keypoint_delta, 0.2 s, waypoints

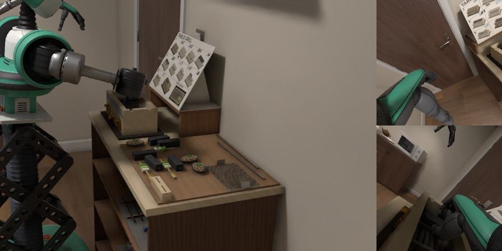R -271 603 2008, -17 89 41, -33 -45 83, 17, tips 15 25 124, 16 69 125, 7 44 64, -10 42 57, -22 41 51. L -573 336 2268, 0 100 0, -85 0 -53, 96, tips 15 12 123, 21 -106 124, 4 -106 125, -13 -107 122, -28 -104 102. Base. Camera 1525, 2 34 94, 100 -5 0

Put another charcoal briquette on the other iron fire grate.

R500501499499498505496491511t500499500i499501500m500500507r500499505l501499505 L500500500500500500500500500 B500500500
